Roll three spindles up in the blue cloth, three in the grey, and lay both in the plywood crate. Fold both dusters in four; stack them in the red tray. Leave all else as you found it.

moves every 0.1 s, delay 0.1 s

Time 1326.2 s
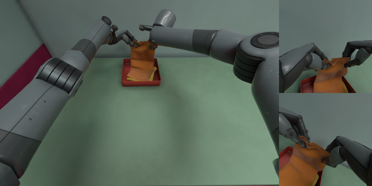C549 R517593421487598515507486599000t516535624i524550625m506550625r487548621e567541310 L494593424577564501489515402000t516460625i524448626m506447626r487452621e449558311 E500549

hold
hold
hold
hold
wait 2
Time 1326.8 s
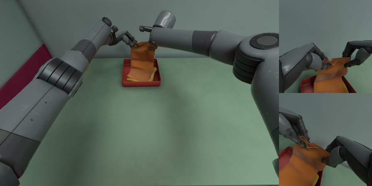C549 R517594421487598515507486599000t516535624i524550625m506550625r487548621e567541310 L494594424577564501490515402000t516460625i524448626m506447626r487452621e448558311 E500549

L500500500
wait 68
R500500499
R499501498501500500500 L500502499501501500500e494510499
R499503496502500501500 L499504498e486520496
R499504495503500501500 L498504497502500501500e482527496
R500505494503500501500 L498504496503500501500
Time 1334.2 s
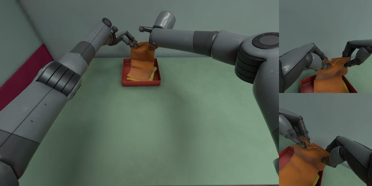C549 R516593420486598516507484599000t516535624i524550625m506550625r487548621e569541310 L494594423577564501489515402000t516460625i524448626m506447626r487452621e445561310 E500549

R499506493503500501500 L498505494504500501500
R499506493503500501500 L498506493504500501500
R499506492503500501500 L498506493503501501500
R499506493503500501500 L499505495503501501500
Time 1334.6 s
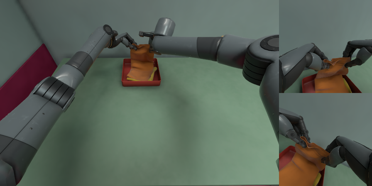C549 R516596417485597521508480598000t516535624i524550625m506550625r487548621e573542309 L493596421575565504488520403000t516460625i524448625m506447626r487452621e438572307 E500549

R499505494503500501500 L499505495
R500503496 L499504496502500500500
R500502498
hold
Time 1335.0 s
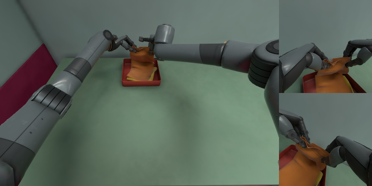C549 R516598415484596525508476597000t516535624i524550625m506550625r487548621e577544308 L493598419575566506487524404000t516460625i524448625m506447626r487452621e435576305 E500549

R500500499
hold
hold
hold
R500501499501500500500 L499501499
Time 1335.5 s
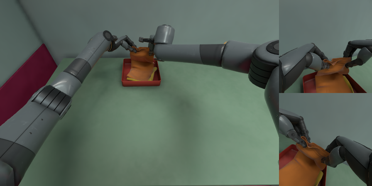C549 R515598415484596525508476597000t516535624i524550625m506550625r487548621e577544308 L493598419575566506487524404000t516460625i524448625m506447626r487452621e435577305 E500549

R500502497 L499502497501500501500
R499504495502501500500 L499504495502500501500
R498505492503501500500 L498505494503501500500
R498508490503501499500 L497507492503501500500
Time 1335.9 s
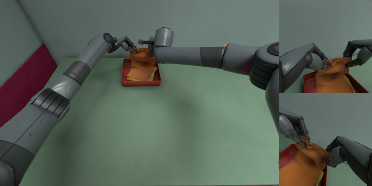C549 R515600413485595527509474596000t516535624i524550625m506550625r487548621e578545308 L493600418575566508487526404000t516460625i524448625m506447626r487452621e433579304 E500549

R498509490503501499500 L498507491503500501500
R498509489503502500500e506503498 L498508491504500501500
R498508488503502500500 L497508491504501501500
R498509489503501499500 L497508490503501501500
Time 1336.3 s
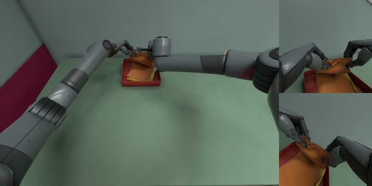C549 R514603409486594532511469595000t516535624i524550625m506550625r487548621e581547307 L492603414574566510486531406000t516460625i524448625m506447626r487452621e430584300 E500549

R498509489503501500500 L497507491503501500500
R498509489503502500500 L497508492503501500500
R497509490 L497508492502501501500
R497509490502501500500 L497507492502501501500
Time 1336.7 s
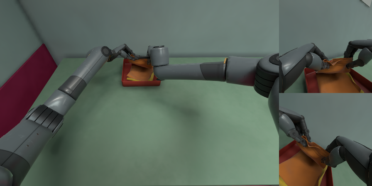C549 R513608404488592537513465593000t516535624i524550625m506550625r487548621e583550306 L491607410574566512484535408000t516460625i524448625m506447626r487452621e426589296 E500549

R497509489502501500500 L497508492502501501500
R497510490 L497508492
R497509490501501500500 L497507492501501500500
R497510490501502500500 L497508492502501500500
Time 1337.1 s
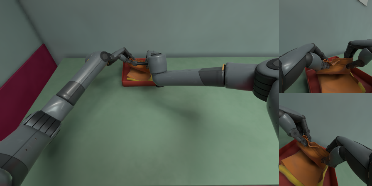C549 R512612400488591539514463592000t516535624i524550625m506550625r487548621e583553306 L490610407573567513482537409000t516460625i524448625m506447626r487452621e424592293 E500549

R497510490501502500500e498503501 L497507492502501501500
R498508491501501499500 L497507493501501501500
R498507492501501499500 L498505495501501500500
R499506494 L498504496501501500500
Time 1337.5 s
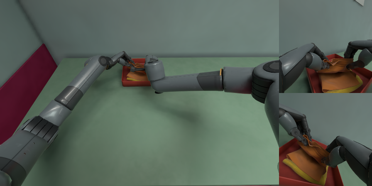C549 R511615396490591541516461591000t516535624i524550625m506550625r487548621e583555306 L489614403573567513481538410000t516460625i524448625m506447626r487452621e422595290 E500549

R499504497
L499501499
hold
hold
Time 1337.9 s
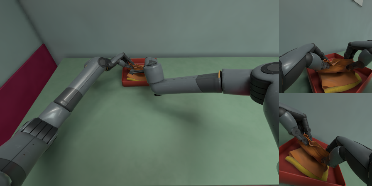C549 R510617395490591541516461591000t516535624i524550625m506550625r487548621e583556305 L489615402573567513480539410000t516460625i524448625m506447626r487452621e422596289 E500549

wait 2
R501499499t503521492i499488495m500493496r500501500 Lt504476491i499514495m500508496r500499500e497497501
Rt502509496i500499499m500504499r499509501 Lt502490496i500503498m500498498r499491502
R500500499t501491499i501516501m500518500r498522501 Lt501511499i501486501m500487500r498476502
R500500499t501481500i502523500m500522500r498525500 Lt501522499i502481499m500478499r498475500
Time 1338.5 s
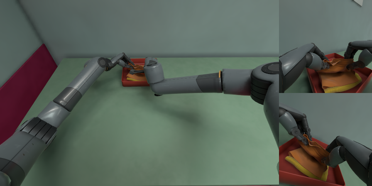C549 R510617395490591541516461591000t516536624i524551625m506551625r487550621e583556305 L489615402573567513480539410000t516460625i524447626m506446626r487450621e421595289 E500549

Rt500479501m500516500r498517500 Lt501526499i502479499m500481499r499484499
Rt500487500i501514499m500512499r499510499 Lt500516500i501486499m500488499r499491499
Rt500496500m500507500 Lt500506500
Ri500503500
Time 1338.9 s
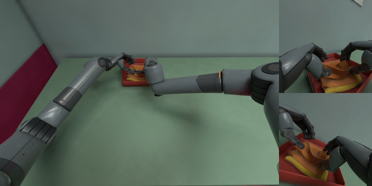C549 R510617395490591541516461591040t517517623i526574625m506573625r485575622e583556305 L488615402573567513480539410042t517483624i526425625m506424624r485425622e421595289 E500549

hold
Lt500499500
hold
L500499499
R500500499
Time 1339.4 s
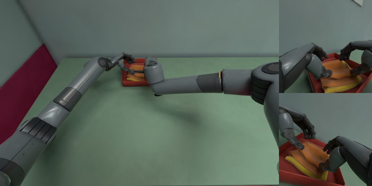C549 R510617395490591541516461591044t517517624i526577625m506577625r485577621e583556305 L489615402573567513480539410044t517484624i526423625m506423624r485423621e421595289 E500549

L499500499
R500499499 L500500499
R500499499 L500500499
L500499498
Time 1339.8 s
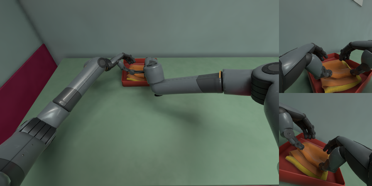C549 R510617395490591541516461591044t517517624i526577625m506577625r485577621e583556305 L488615402573567513480539410044t517483624i526423625m506423624r485423621e420596289 E500549

R500500498
hold
hold
R500499500 L500500499
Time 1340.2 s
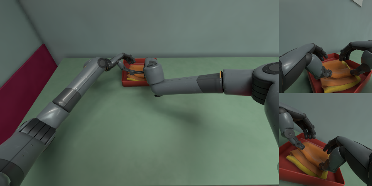C549 R510617394490591541516461591044t517517624i526577625m506577625r485577621e584556305 L489614401573567513480539410044t517483624i526423625m506423624r485423621e420596289 E500549

R499499499
L499500498
R500500499
R500500499
hold
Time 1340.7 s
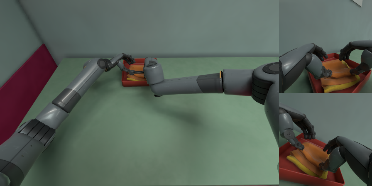C549 R510617394490591541516461591044t517517624i526577625m506577625r485577621e584556305 L488614401573567513480539410044t517483624i526423625m506423624r485423621e420596288 E500549

hold
R500498499 L499498498
R500496499 L498495497
R500493499 L495491495
R500491499 L493487494
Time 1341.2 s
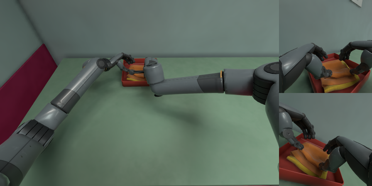C549 R510616393490591541516461591044t517517624i526577625m506577625r485577621e584555305 L488613400573567513480539410044t517483624i526423625m506423624r485423621e419596287 E500549

R500490499499501500500 L491485493499500501500
R499489500497501500500 L488484492498499501500
R499490501496501499500 L485484493496499501500
R499493503495502499500 L484485494495499501500
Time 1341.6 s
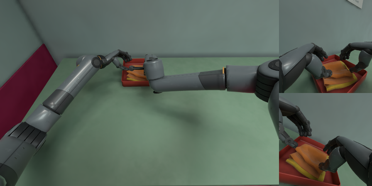C549 R510611393491592539517463591044t517517624i526577625m506577625r485577621e584553305 L483607397572568512481537409044t517483624i526423625m506423624r485423621e414596285 E500549

R499495504494503499500 L483485495494499501500
R499495505493503498500 L483487495494499502500
R499495505493503498500e489490505 L482485495494499502500
R499496504493502498500e490490505 L482486495494499502500
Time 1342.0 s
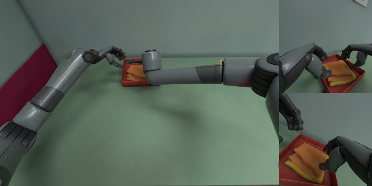C549 R510609395494595530520472594044t517517624i526577625m506577625r485577621e581550307 L475601394570571508482528406044t517483624i526423625m506423624r485423621e409593284 E500549

R499496504493502498500e490493504 L482486495494499501500
R499495505494503499500e490494504 L482487496494499501500
R499496504494503499500 L484488496494499502500
R499497504495502499500 L487489497495500502500
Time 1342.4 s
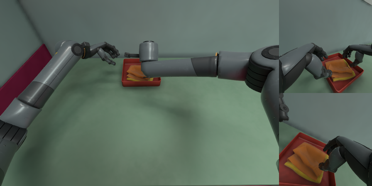C549 R509608396497598520523481595044t517517624i526577625m506577625r485577621e577547308 L467595392569573502483519403044t517483624i526423625m506423624r485423621e404589284 E500549

R499498503497501499500 L491492498496500501500
R500498501498501499500 L495496498
L497498499
hold
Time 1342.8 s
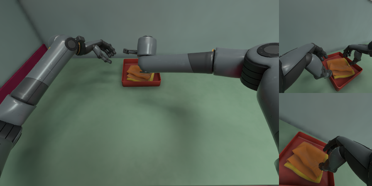C549 R509607397499599515525485596044t517517624i526577625m506577625r485577621e574546309 L464593391568574499483514402044t517483624i526423625m506423624r485423621e402586284 E500549

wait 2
Rt504502501i500504500
R500500500t529516498i502519499m500512502r500505501
Rt549538486i504539492m500535501r498520501
Rt547557469i506555476m500556491r496540495
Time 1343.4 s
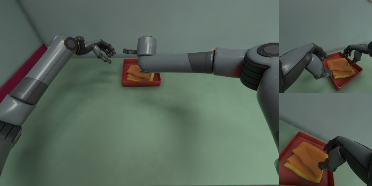C549 R509607397499599516525485596045t527520624i527584625m506580626r485578621e574546309 L463592391568574499483514402044t517483624i526423625m506423624r485423621e402586284 E500549

Rt519564457m500553482r495554481
Rt493550464m500539476r496543477
Ri501506494m500518485
Rt492509495i500499500m500506493
